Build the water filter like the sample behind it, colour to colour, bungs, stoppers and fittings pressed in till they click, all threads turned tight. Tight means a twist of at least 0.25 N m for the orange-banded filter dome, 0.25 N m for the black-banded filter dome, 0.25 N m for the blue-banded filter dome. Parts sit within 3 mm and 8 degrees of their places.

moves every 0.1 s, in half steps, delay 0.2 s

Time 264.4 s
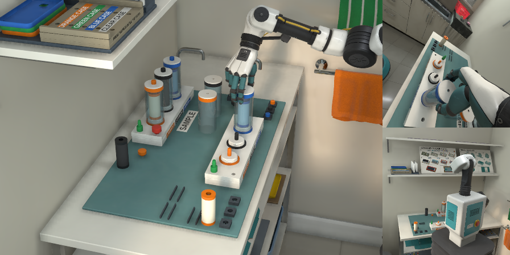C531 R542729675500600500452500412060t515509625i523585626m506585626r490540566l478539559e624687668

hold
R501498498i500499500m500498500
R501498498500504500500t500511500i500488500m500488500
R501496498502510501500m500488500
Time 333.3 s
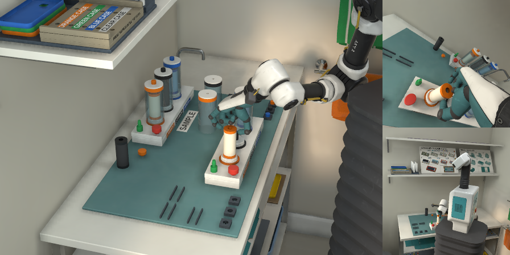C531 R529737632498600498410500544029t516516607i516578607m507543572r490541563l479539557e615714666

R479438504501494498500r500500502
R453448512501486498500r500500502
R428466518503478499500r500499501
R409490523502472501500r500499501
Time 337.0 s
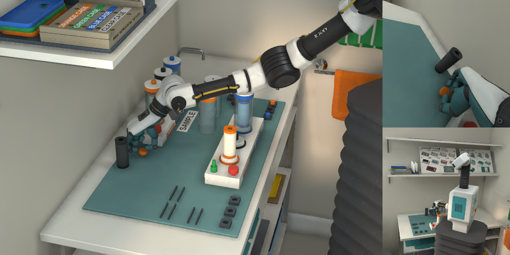C531 R464767653499600500403499477018t517524606i517570607m506543574r490540566l479539559e565697655

Rt500499500i500501500
Rt500501500
hold
hold
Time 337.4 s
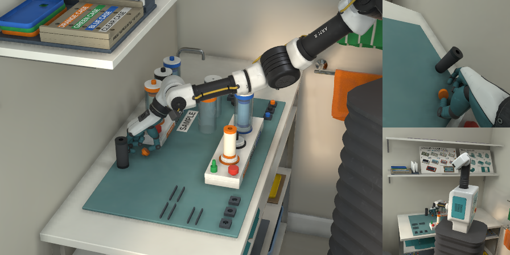C531 R464767653499600500403499477023t517520607i517573607m506543574r490540566l478539560e565697655

hold
hold
hold
hold
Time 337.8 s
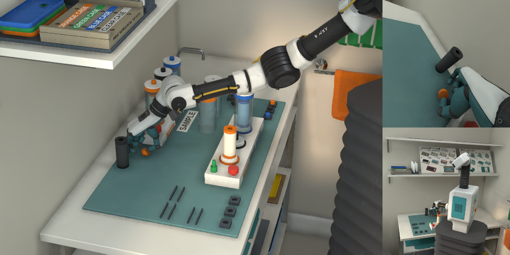C531 R464767653499600500403499477022t517521607i517573607m506543574r490540566l478539560e565697655

R503494499
hold
hold
hold
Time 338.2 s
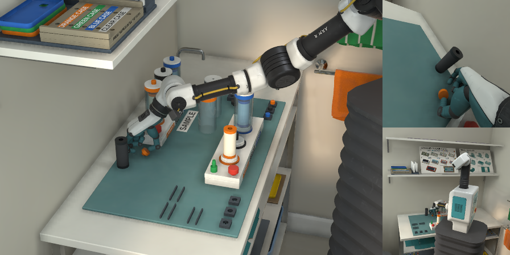C531 R464767653499600500403499477022t517521607i517573607m506543574r490540566l478539560e565697655

hold
hold
hold
R504494500
R504482500
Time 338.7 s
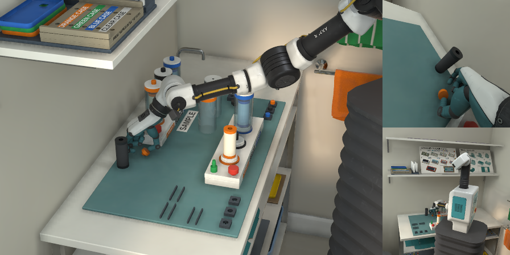C531 R464767653499600500403499477022t517521607i517573607m506543574r490540566l478539560e565697655

R504464500
R503436499500502500500
R504418500498508499500
R504424500494526499500
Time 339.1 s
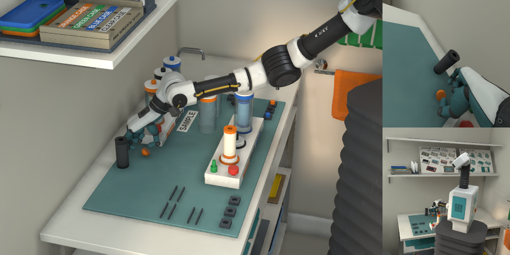C531 R464761653499600500403499477022t517521607i517573607m506543574r490540566l478539560e567697659

R506444501492544499500
R507462499490556498500
R507472499487560499500
R507478499487562501500
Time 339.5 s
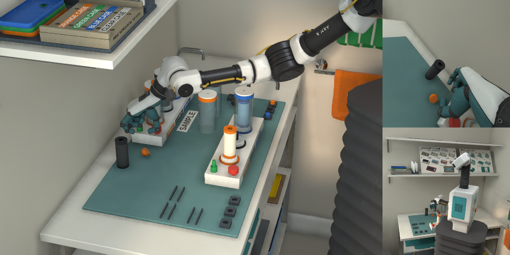C531 R465749653499600496400499503022t517521607i517573607m506543574r490540566l478539560e570697664

R506482501488564501500
R507484499488564501500
R507484499488564503500
R510486498489564506500
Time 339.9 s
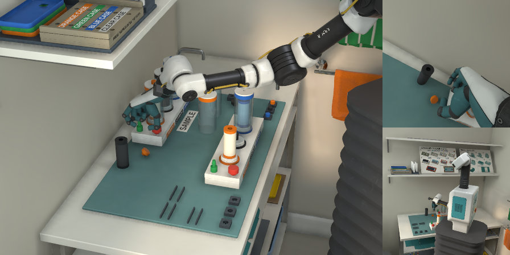C531 R466746653495599488411501545022t517521607i517573607m506543574r490540566l478539560e571699661

R510488498490566507500
R510490498490564507500
R507492499491564509500
R510498498493564510500
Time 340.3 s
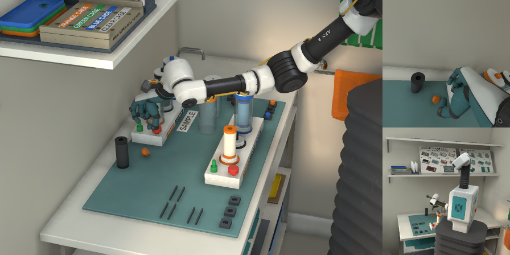C531 R467744652485598485438502579022t517521607i517573607m506543574r490540566l478539560e570701654

R508502497493564510500
R508510497496560509500
R508524497496552509500
R506548496498534505500
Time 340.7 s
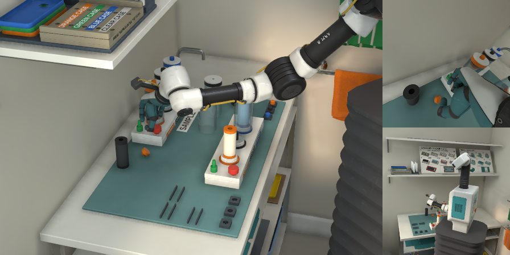C531 R467745652473596490477503597022t517521607i517573607m506543574r490540566l478539560e567702644

R505566498498518504500
R503562499
R503544499
R502518501
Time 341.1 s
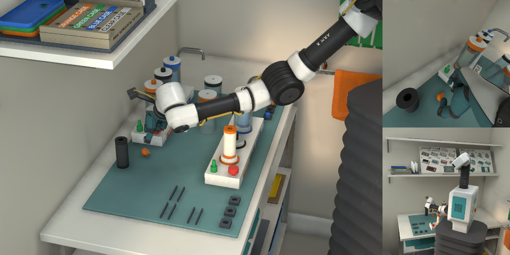C531 R468757652469595494494504600022t517521607i517573607m506543574r490540566l478539560e565701637

R504504500
hold
hold
R503498499500498500500
R503498499498496499500
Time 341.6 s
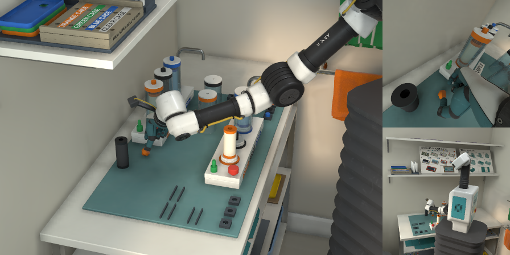C531 R468759652468595494493504600022t517521607i517573607m506543574r490540566l478539560e565701636

R503502499498494499500
R502504501496492500500
R504510500496492498500
R504512500498494499500
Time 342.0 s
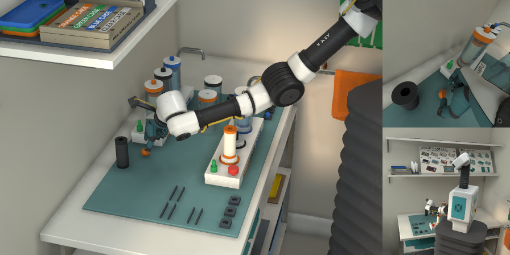C531 R468761652469595491490506599022t517521607i517573607m506543574r490540566l478539560e565701637

R503514499
R503516499
R503516499
R503514499
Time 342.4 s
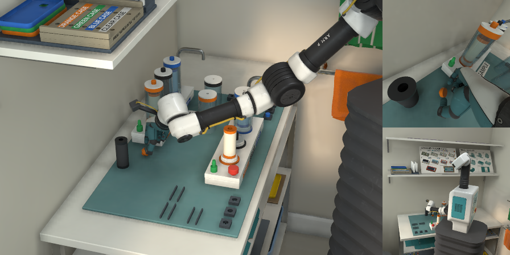C531 R468764652470595490487507599022t517521607i517573607m506543574r490540566l478539560e566701637

R503510499
R504508500
hold
Ri499500500
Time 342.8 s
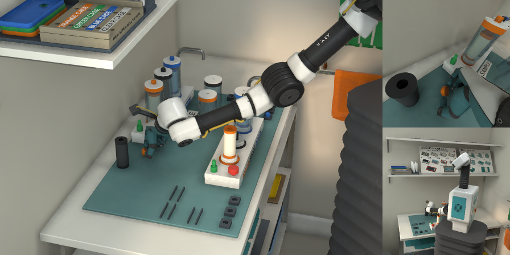C531 R467767652470595490487506599022t517521607i517573607m506543574r490540566l478539560e564701635

hold
Ri499500501
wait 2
Rt500511500i501489500
Rt500504499i500497499
Rt500504498i501496498m500500498r500500498l501500498
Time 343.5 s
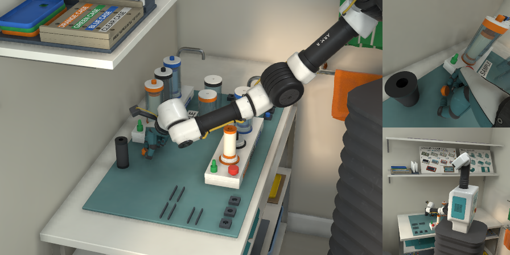C531 R467767652470595490487506599022t517521607i517572608m506543574r490540566l478539560e564700635

Rt501504497i501496497m500500497r500500497
R502492501t501506498i501495498l501500497
R503484499m500500497r500500497
R503474497t500503500i500497500m500500497r500500497l501500498
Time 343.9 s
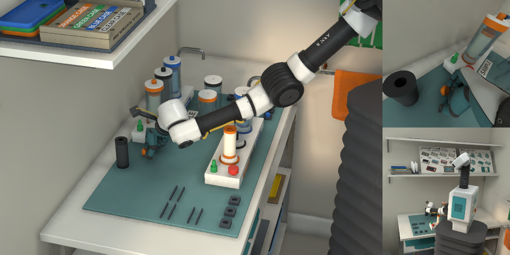C531 R468768652470595490487507599011t517528605i518565606m506543572r490540564l479539558e564701635

R503468497t500501500i500498500m500500497l500500498
R503454497m500500497r500500497l500500498
R504430500t500503499i500497499m500500497l500500498
R512414499499492497500r500501498l500501498
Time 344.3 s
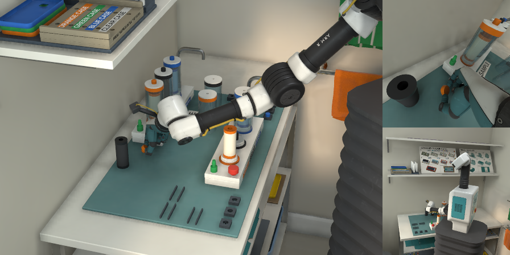C531 R468763652470595490487507599011t517529606i518565607m506544569r490540561l479540555e566702637

R529420493502480490500i501496499m500501498
R546434485506466483500t500504499
R561448481510456478500i501495498m500501498r500501499l500501499
R568456480511450476500t501505498i501494498r500501498
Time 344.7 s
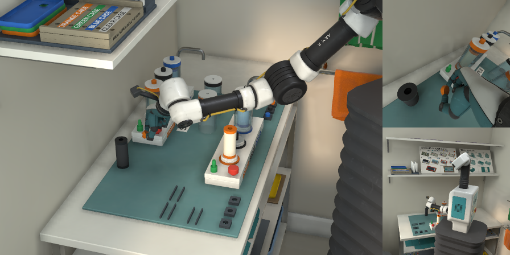C531 R471749651475596488479507598011t517529606i518565607m506544566r490541559l479540553e570704646

R572458477513448475500t501506498m500500498l500501498
R572458475515446476500t501507497i501493497r499501498
R571460475518446480500
R571460475520448480500r499501499
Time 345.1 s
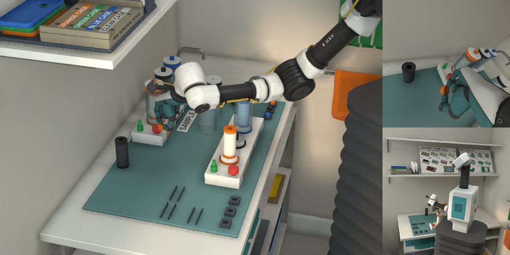C531 R485740647494599491449505586011t517529606i518565608m506545564r490542557l478542552e578706656

R572460475522448481500r500501499
R573460474523448484500
R573462474524448486500
R576462473525446487500
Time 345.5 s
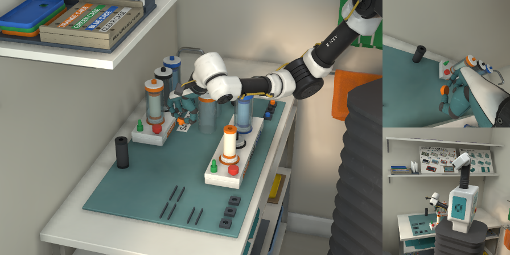C531 R500733643508600505422503562010t517529606i518565608m506545563r490543556l478542551e585709660

R576464473526448490500
R576468473527446493500
R576472473528446495500
R573486474525450498500
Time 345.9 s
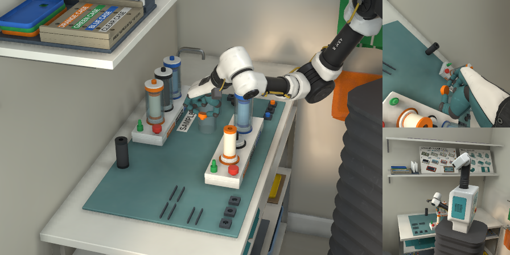C531 R514725638509596526405501530010t517529606i518565608m506545563r490543556l478542551e595714658

R563506478522458499500
R546522485516470498500
R524528491509484500500t500505499i501494498m500501499
R509524495t500503499i501496498
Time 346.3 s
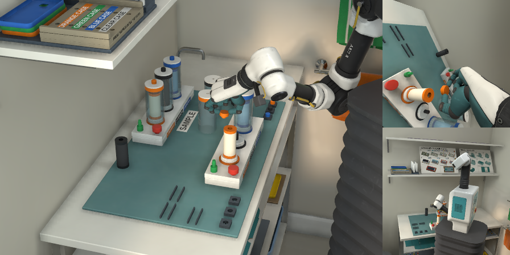C531 R527724634499590543400500499010t517529606i518565608m506545563r490543556l478542551e612719650

R502514496502498501500m500500501r500500501l501500501
Rm500499502r500499502l501499502
R499498497500500500500m500499503
hold
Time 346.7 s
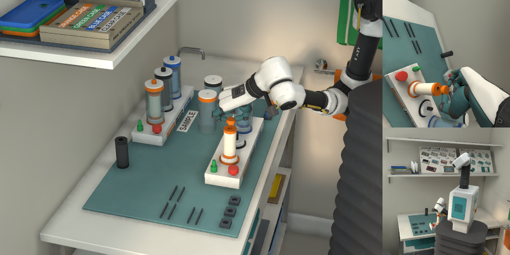C531 R529728634497589545400500494011t517529606i518565608m506545563r490543556l478542551e616719650

R501498498
hold
R502498496502500496500
R500500496502500495500
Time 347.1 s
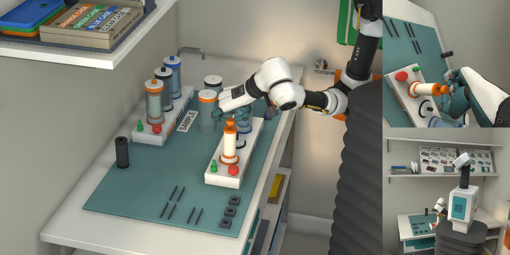C531 R529729634497589545400500494011t517529606i518565607m506544566r490542558l479541553e616719650

R499502493503500493500
R499504493506500492500
R500506496
R499508497502500496500
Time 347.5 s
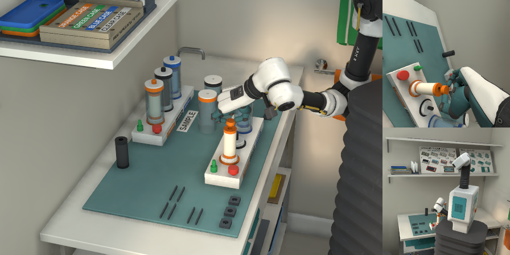C531 R529729633500589546400504494011t517529606i518565607m506544566r490542558l479541553e614720649

R501510498
R501508498
hold
Rt501504499
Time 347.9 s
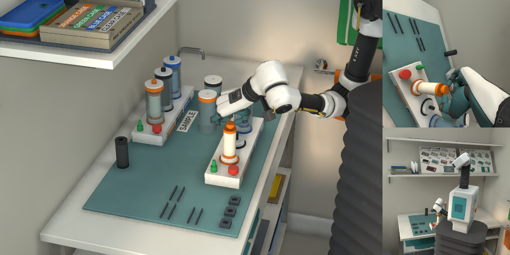C531 R529731633502588548400506494010t517529606i518565607m506544566r490542558l479541553e614720647

Ri500495499m500500499
Rt502505498i501494498m500500498r500501499l500501499
R501502498t501506498i501493498
R501504498t502513495i502487494m500500499
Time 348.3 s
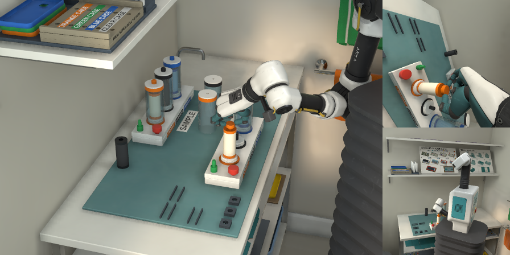C531 R529731633502588547400506494010t517529606i518565607m506544565r490542558l479541553e614720647

R501508498t504524488i505478487m500500501r500500501l500499501
R501512498t505532479i507471478m500500501r499500500
R501516498m500501500r500500499l500500499
R503518499m500501499
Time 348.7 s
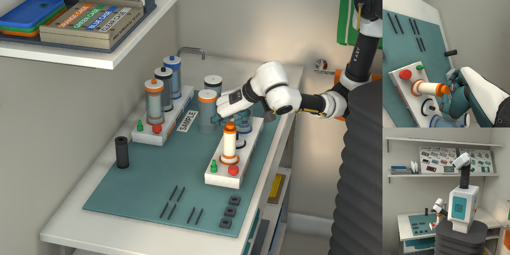C531 R529732633502588547400505494010t516530606i518565607m506544565r490542558l478541553e614720647

R503522499t506532480
R501526498m500500499r500501499
R501528498
R503530499
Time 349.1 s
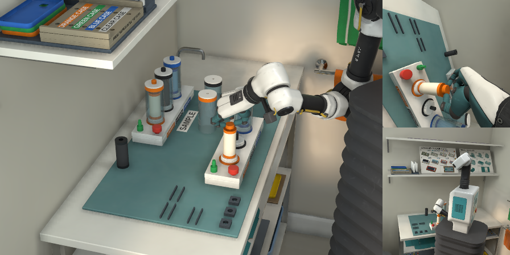C531 R529732633501588547400505494010t514532604i517567607m506545564r490543556l478541551e615720647

R503526499
R505528498
R505532498
R504536500
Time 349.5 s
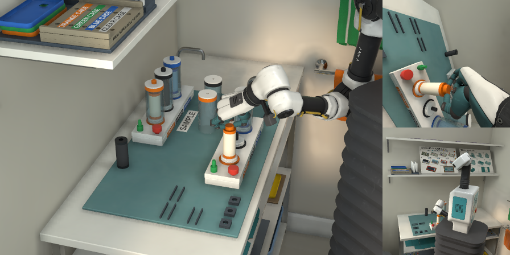C531 R529734633500588547400503494009t513532605i517567606m506545563r490543556l478541551e616720648

R497498497501500498500i507468482m500500499
R499498497502500495500
hold
R503502499t507527481i508466477
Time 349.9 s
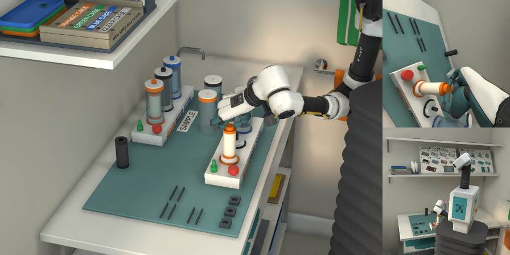C531 R529734633500588547400503494008t514534605i517569607m506545563r490543556l478541551e616720647

hold
hold
hold
hold
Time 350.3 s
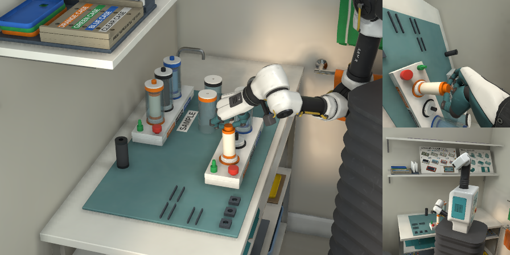C531 R529733633501588548400504494008t515534605i517569607m506545562r490543556l478541551e616720647

R501500498500500496500t505523486i506471484
R500496496t502509496i502487496
R499494497501500498500t500499500i500501500
R501492498t499497500i500504499
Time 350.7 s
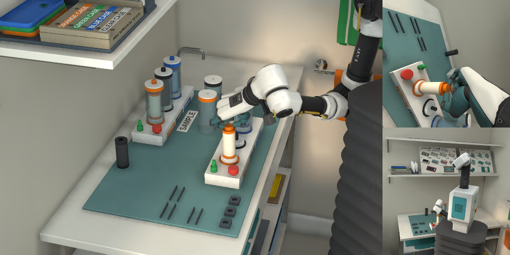C531 R529733633502588548400506494008t516533606i517568607m506545562r490543556l478541551e615720647

R499482497t499496500i499506499
R493470497497500501500t498486501i498513505m500499505r500500503l500499501
R467464501493500501500t499485502i499508502m500499506r500498506l501498505
R437466505488500501500t500488502i499504500m500500507r500499504l500499504
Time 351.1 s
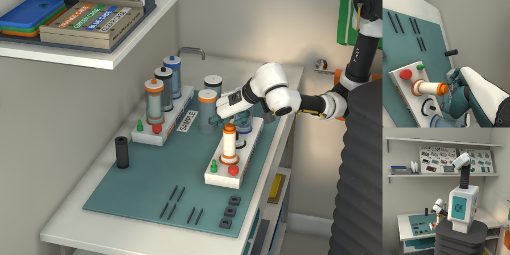C531 R528731633502588547400506494017t515528606i516575608m506545563r490543556l478541551e613720647

R409478507485500500500t501495500i500499497m500500506r500498506l500499503
R391494508480500500500m500500505l500500502
R387510507479500502500t501499499m500499504r500498503
R387520507479500504500t501499500r500500502l501500502
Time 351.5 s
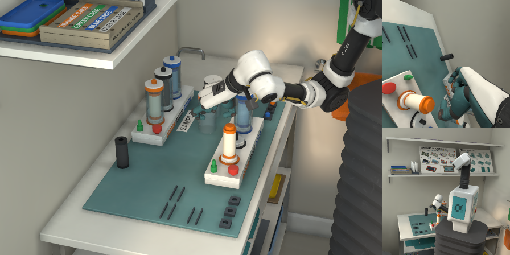C531 R512727634502592538400505494030t515516607i516579608m506544572r490541563l478540556e595713658

R387526507479500504500r500500502
R387528508479500504500m500500501l500500502
R389528507479500504500l500500502
R387530508478500505500
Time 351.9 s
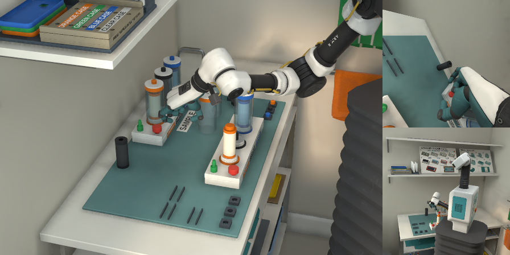C531 R490732636502597525400503493031t516515607i516579608m506543574r490540566l479540558e582706661

R388528509478500505500
R391530508479500504500
R401528506481500503500
R412528505483500503500
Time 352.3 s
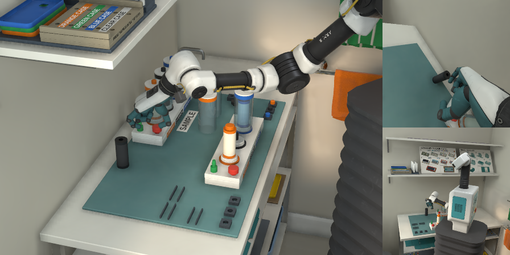C531 R467738638500599510400501494031t516515607i516579608m506543574r490540566l478540559e569700654

R433522503487500505500
R456516500491500505500
R478508499
hold
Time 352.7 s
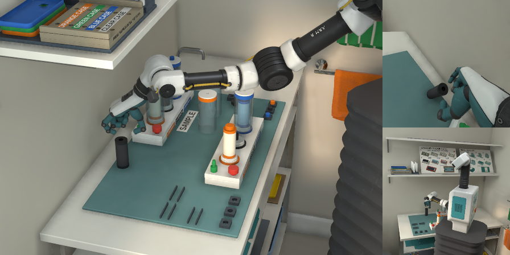C531 R452743639499600500400499494031t516515607i516579608m506543574r490541566l478540559e557692644

hold
R503496497
hold
hold
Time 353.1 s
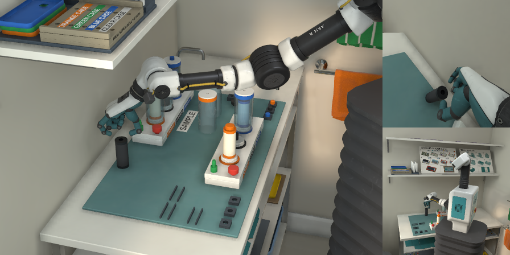C531 R451744639498600500400498494031t516515607i516579608m506543574r490541566l478540559e556691643

R503500499t500499501i500501501
R502506501
R504518502
R504526500i500500501
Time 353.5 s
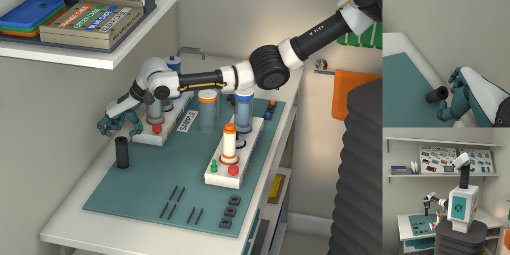C531 R451745639498600500400498494032t516515608i516579608m506543574r490541566l478540559e556691642

R504524500
R503514499
hold
hold
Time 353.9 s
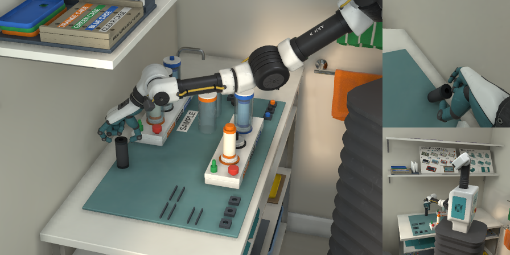C531 R451750639498600500400498494032t516515608i516579609m506543574r490541566l478540559e555691641

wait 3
R504496500
hold
hold
R504496500
hold
hold
Rt501504498i501494498
Rt501512498i501488498
Ri501489499
